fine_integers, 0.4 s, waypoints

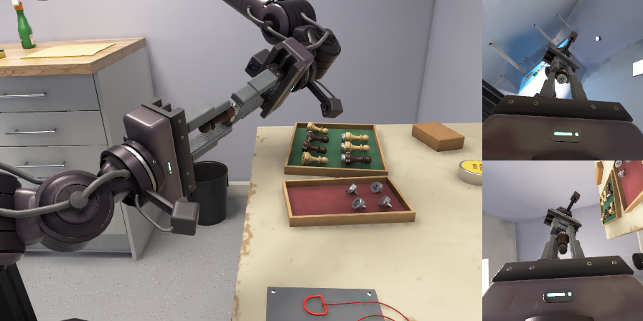R 445 287 192, -9 98 16, -17 15 -97, 26. L 443 319 198, 13 -98 -16, 63 -4 77, 31. Camera 803 -10 350, -67 61 -43, 69 72 -5
44490,28661,19208,-14102,502,2052,2562,44277,31901,19793,16106,6829,-3947,3064

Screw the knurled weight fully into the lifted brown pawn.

44436,28636,19188,-12686,-5856,-5419,0,44226,31926,19710,12069,14086,-10447,3064
